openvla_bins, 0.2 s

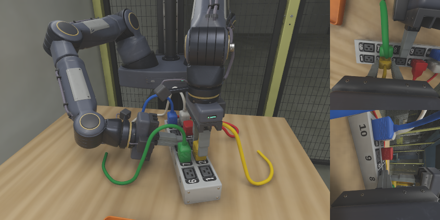R 41 79 547, 96 15 24, 24 -88 -41, 0. L 81 82 498, 2 88 47, -15 -46 88, 33. Camera 380, -2 -89 -46

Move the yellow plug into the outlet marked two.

128 128 128 128 128 128 0 128 128 128 128 128 128 99
